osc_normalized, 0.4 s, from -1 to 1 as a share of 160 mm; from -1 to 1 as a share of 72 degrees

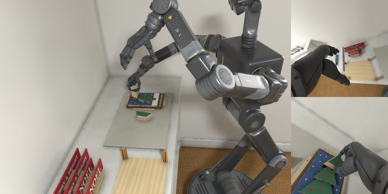R 479 -510 109, 4 11 -99, 93 -37 0, 23, tips 15 21 125, 15 73 126, 7 45 62, -10 42 56, -22 42 51. L 502 109 620, 0 0 -100, -100 0 0, 96, tips 15 12 123, 21 -106 124, 4 -106 125, -13 -107 122, -28 -104 102. Base. Camera 616 958 1040, -12 -82 -56, -98 20 -9

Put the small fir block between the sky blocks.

[-0.018, 0.004, -0.095, 0.000, 0.000, 0.000, 0.84, 0.000, 0.000, 0.000, 0.000, 0.000, 0.000, 0.000, 0.000, 0.000, 0.000, 0.000, 0.000, 0.000, 0.000, 0.000, 0.000, 0.000, 0.000, 0.000, 0.000, 0.000, -1.00, 0.000, 0.000, 0.000, 0.000, 0.000, 0.000, 0.000, 0.000, 0.000, 0.000, 0.000, 0.000, 0.000, 0.000, 0.000, 0.000, 0.000, 0.000]
